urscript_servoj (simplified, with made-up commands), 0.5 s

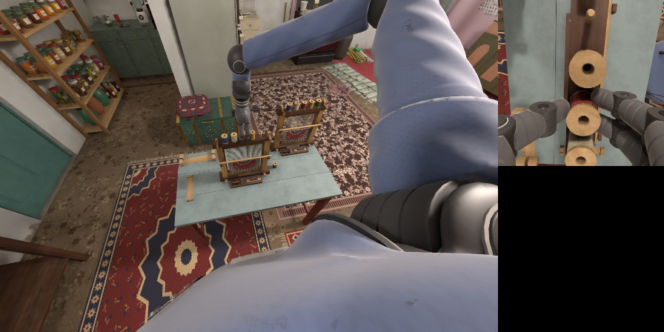R joints 109 41 -123 108 -66 7 -14, 733 -264 389, -1 1 -100, -98 21 1, 22, tips 0 -23 176, 15 20 178, -15 22 178. Torso joints 908. Base. Head -23 53. Camera 125 -36 994, 54 -23 -81, -40 -92 0
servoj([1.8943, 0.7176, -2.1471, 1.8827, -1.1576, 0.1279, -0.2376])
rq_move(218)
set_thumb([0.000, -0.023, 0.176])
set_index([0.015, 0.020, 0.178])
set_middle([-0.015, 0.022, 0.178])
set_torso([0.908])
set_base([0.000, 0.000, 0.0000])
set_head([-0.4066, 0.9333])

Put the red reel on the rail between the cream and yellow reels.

rq_move(203)
set_thumb([0.000, -0.029, 0.176])
set_index([0.015, 0.025, 0.178])
set_middle([-0.015, 0.026, 0.178])
set_head([-0.4050, 0.9329])
